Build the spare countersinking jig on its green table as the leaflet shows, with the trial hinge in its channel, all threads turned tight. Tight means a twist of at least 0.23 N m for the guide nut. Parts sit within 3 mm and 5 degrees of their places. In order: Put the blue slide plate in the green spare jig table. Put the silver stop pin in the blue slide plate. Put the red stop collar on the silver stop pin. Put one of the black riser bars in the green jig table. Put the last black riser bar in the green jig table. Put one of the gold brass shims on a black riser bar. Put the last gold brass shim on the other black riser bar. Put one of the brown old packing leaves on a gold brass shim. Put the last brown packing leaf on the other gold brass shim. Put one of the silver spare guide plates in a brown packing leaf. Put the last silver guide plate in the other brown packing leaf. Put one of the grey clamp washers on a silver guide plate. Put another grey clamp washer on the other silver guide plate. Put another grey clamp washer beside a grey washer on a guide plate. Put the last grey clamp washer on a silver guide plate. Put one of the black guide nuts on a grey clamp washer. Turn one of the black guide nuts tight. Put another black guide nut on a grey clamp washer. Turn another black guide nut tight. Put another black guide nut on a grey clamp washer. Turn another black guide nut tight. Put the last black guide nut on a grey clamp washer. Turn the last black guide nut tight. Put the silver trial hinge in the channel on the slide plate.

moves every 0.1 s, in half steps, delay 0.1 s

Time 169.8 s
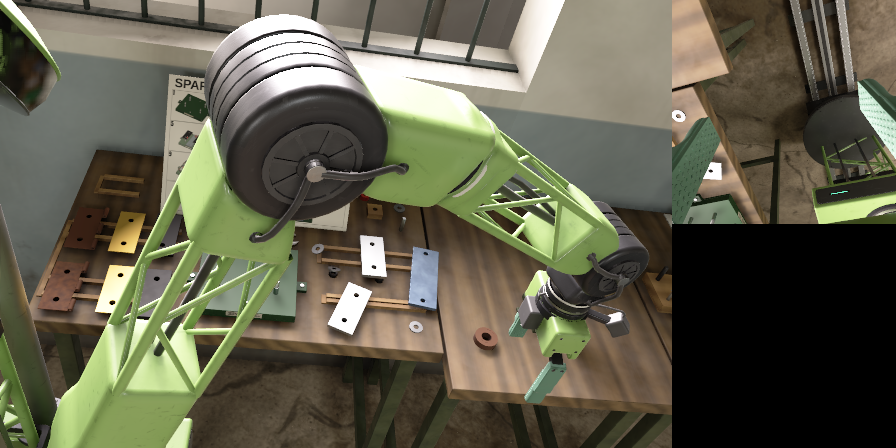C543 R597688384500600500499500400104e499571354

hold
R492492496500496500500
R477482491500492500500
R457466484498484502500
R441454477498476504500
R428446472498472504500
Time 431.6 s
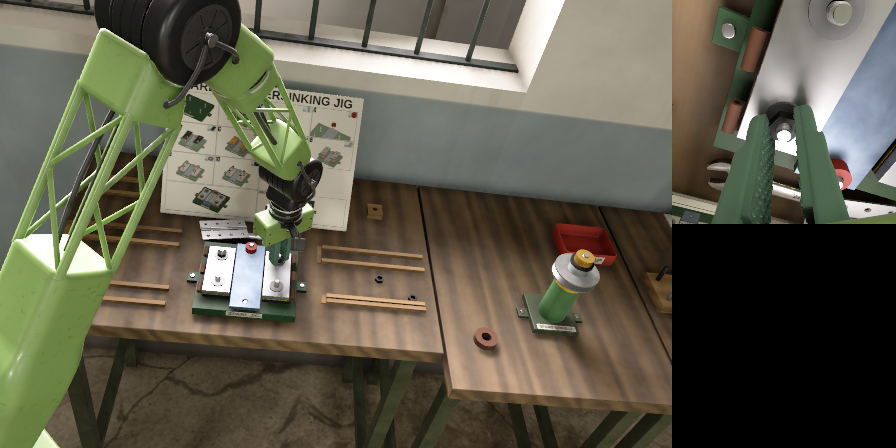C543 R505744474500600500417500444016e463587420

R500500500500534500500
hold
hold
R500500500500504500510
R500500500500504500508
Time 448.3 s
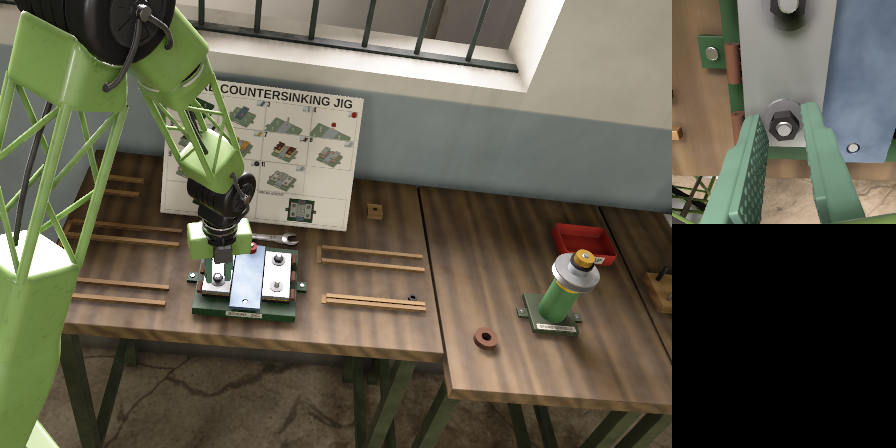C543 R476742456500600500593500536025e446577410

R500500500500418498500
R500500500500416500500
R500500500500416500500
R500500500500416500500
R500500500500416500500
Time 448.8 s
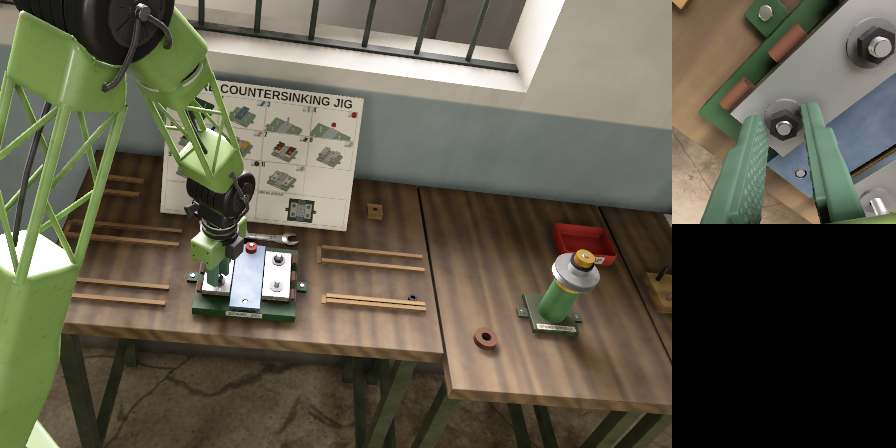C543 R476742456500600500542500591025e446577410

R502500500500416500500
R500500500500438500500
R500500500500472500500
hold
hold
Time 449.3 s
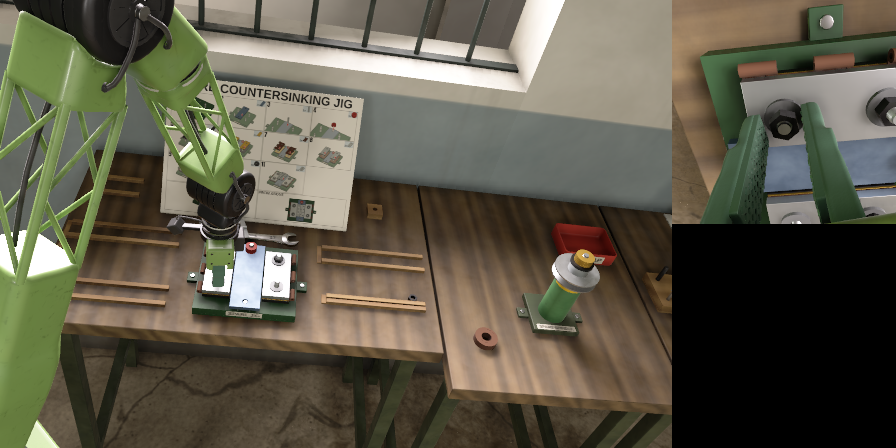C543 R476742456500600500484500599025e446577410

R500500500500500500475
hold
hold
hold
hold
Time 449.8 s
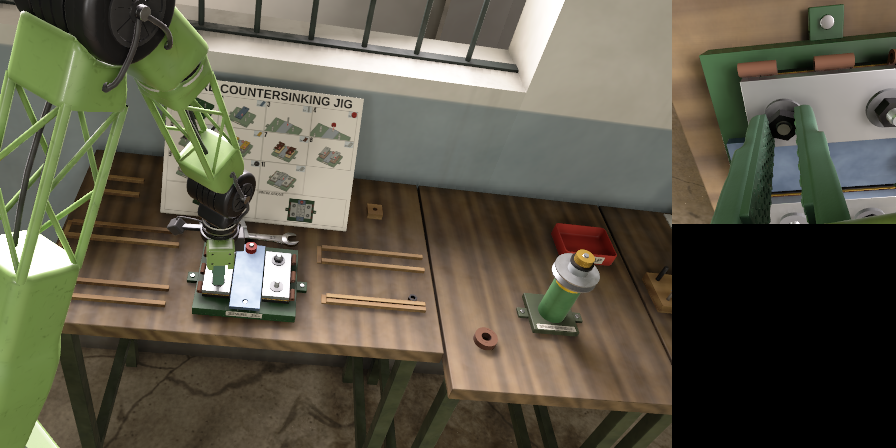C543 R476742456500600500483500599016e446577410

hold
hold
R500500500500522500500
R500500500500556500500
R500500500500578500500
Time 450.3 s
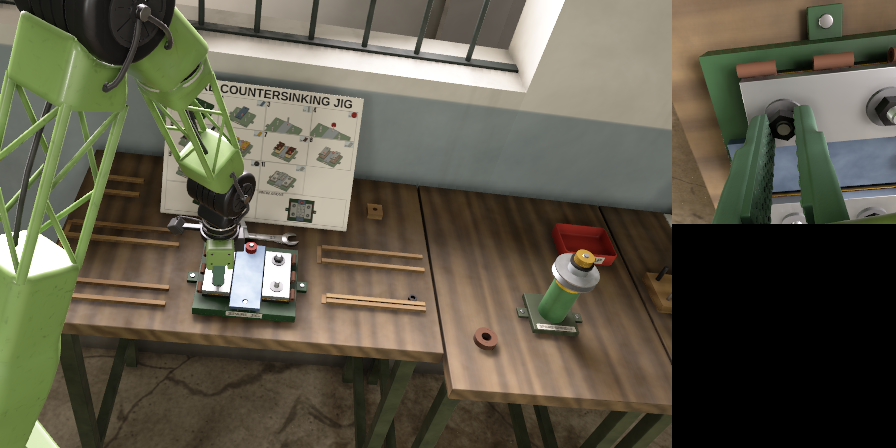C543 R476742456500600500489500599016e446577410

R500500500500582500500
R500500500500584500500
R500500500500584500500
R500500502500584500500
R500500502500584500500
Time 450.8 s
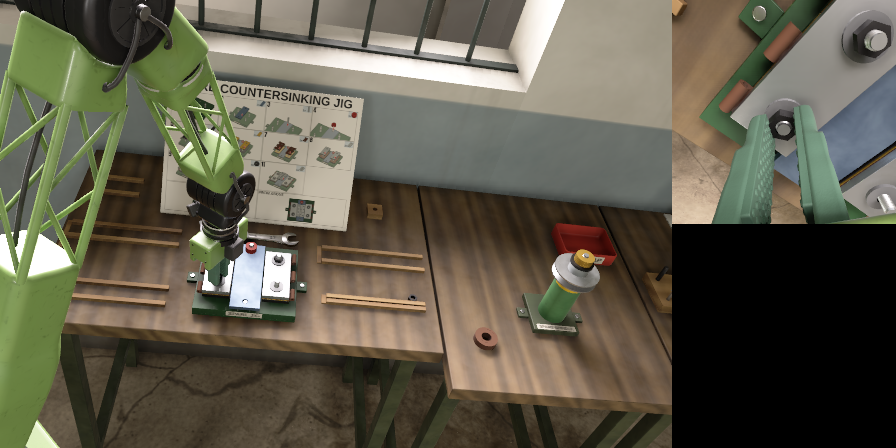C543 R476742456500600500560500580016e446577410

R500500502500584500500
R500500502500584500500
R500500502500584500500
R500500502500584500500
R500500502500584500500
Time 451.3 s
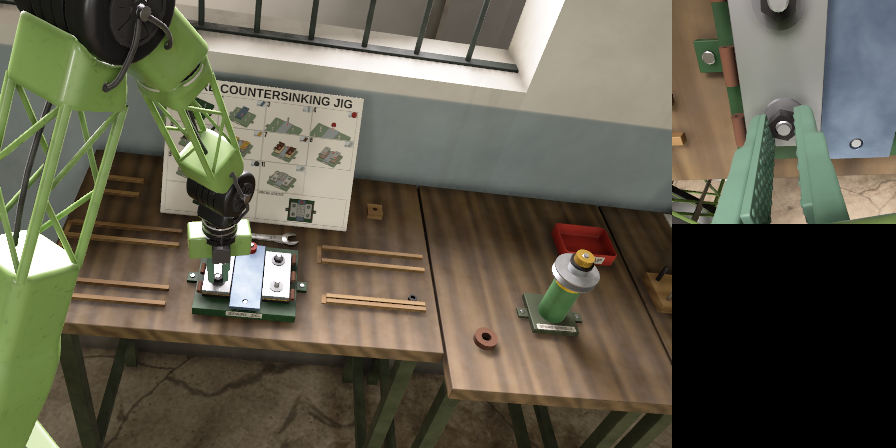C543 R476742456500600500599500515016e446577410

R500500502502584500500
R500500502502584500500
R500500502500582500500
R500500502500582500500
R500500502500584500500
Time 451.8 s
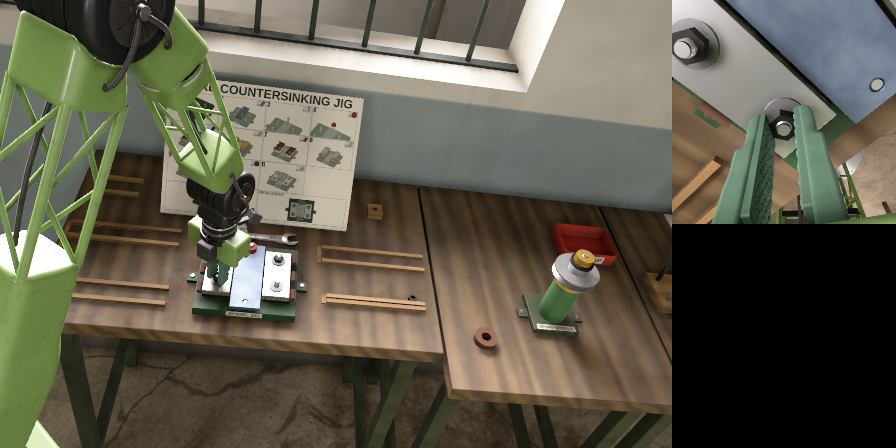C543 R476742456500600500576500435016e446577410

R500500502500584500500
R500500502502584500500
R500500502502584500500
R502500502500584500500
R502500500500584500500
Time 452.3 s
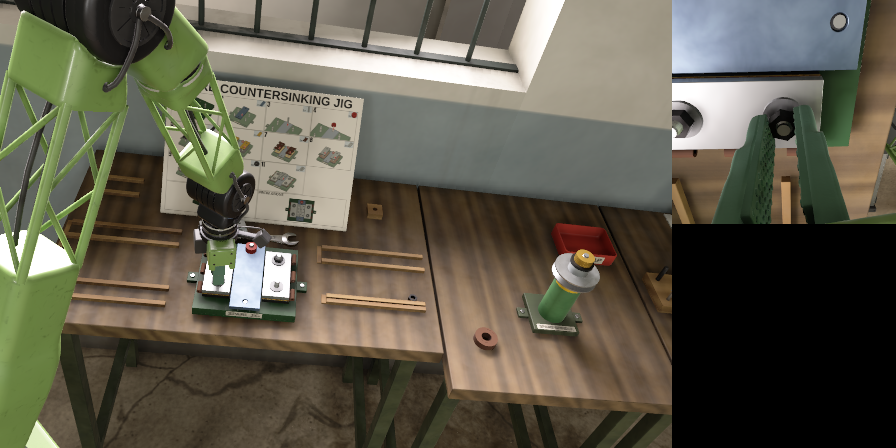C543 R476742456500600500516500401016e446577410

R500500500502584500500
R500500500500584500500
R500500500500584500500
R500500500500584500500
R500500500500584500500
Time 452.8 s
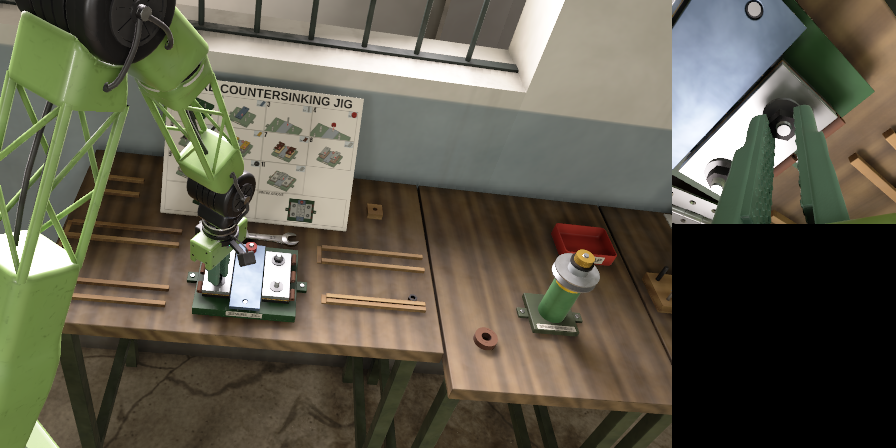C543 R476742456500600500442500418016e446577410

R500500500500584500500
R500500500500584500500
R500500500500584500500
R500500500500584500500
R500500500500584500500
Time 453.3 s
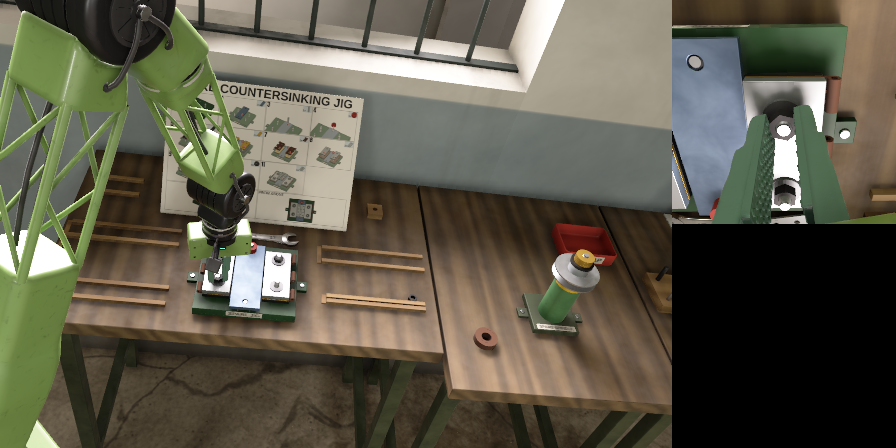C543 R476742456500600500401500483016e446577410

R500500500500578500500
R500500500500550500500
hold
hold
hold
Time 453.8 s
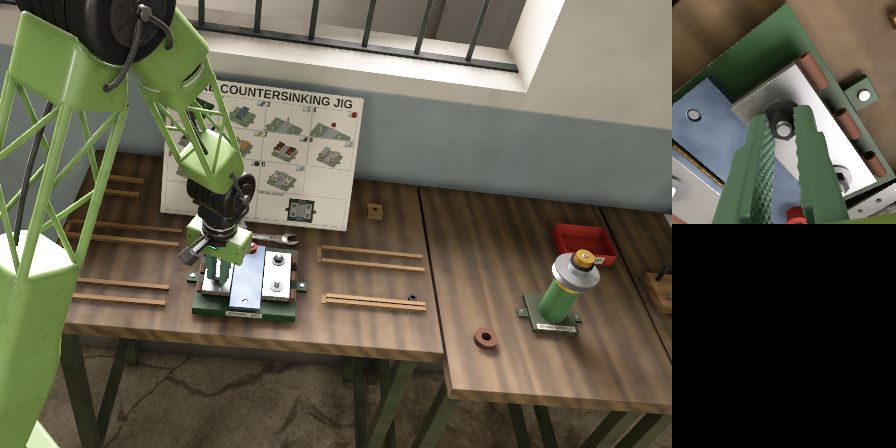C543 R476742456500600500406500535016e446577410

R500500500500500500510
R500500500500500500509
hold
hold
R500500500500482500500
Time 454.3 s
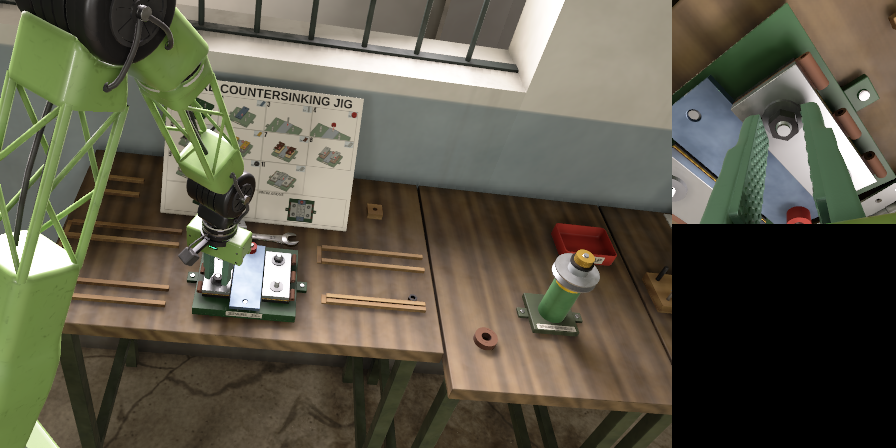C543 R476742456500600500406500535025e446577410

R500500500500448500500
R500500500500424500500
R500500500500416500500
R500500500500416500500
R500500500500416500500
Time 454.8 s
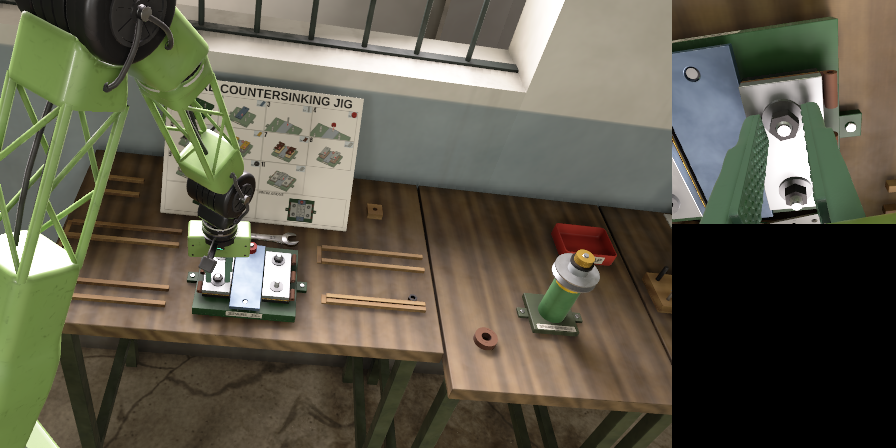C543 R476742456500600500402500480025e446577410

R500500500500416500500
R500500500500416500500
R500500500500416500500
R500500500500416500500
R500500500500418500500
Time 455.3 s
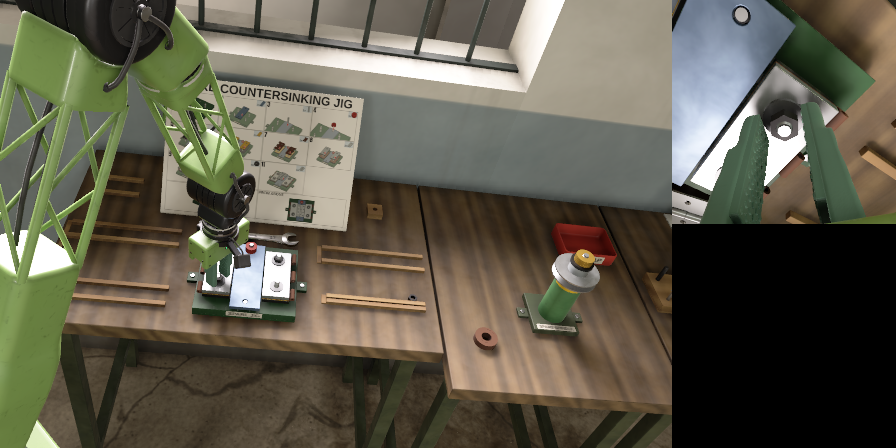C543 R476742456500600500444500417025e446577410

R500500500500418500500
R500500500500416500500
R500500500500416500500
R500500500500416500500
R500500500500416500500
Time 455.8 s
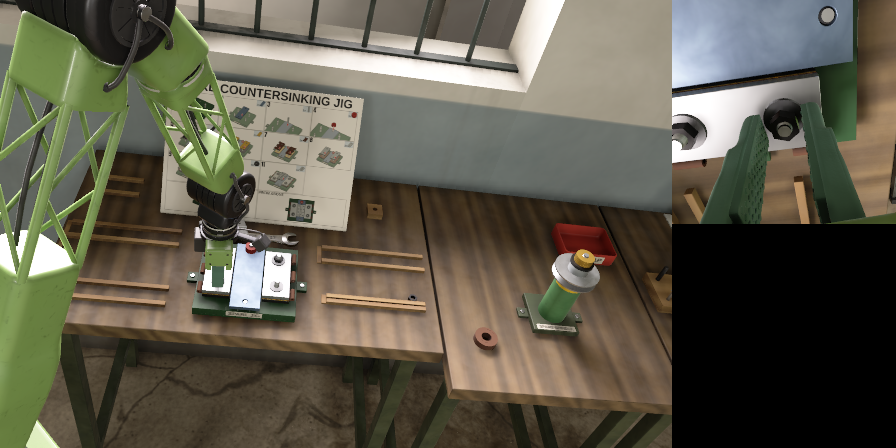C543 R476742456500600500518500402025e446577410

R500500500500416500500
R500500500500416500500
R500500500500416500500
R500500500500416500500
R500500500500416500500
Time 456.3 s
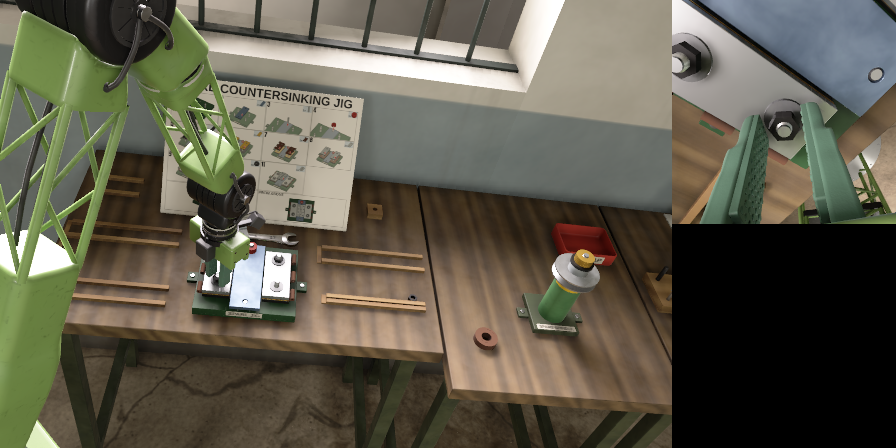C543 R476742456500600500582500443025e446577410

R500500500500416500500
R500500500500416500500
R500500500500416500500
R500500500500416500500
R500500500500418498500
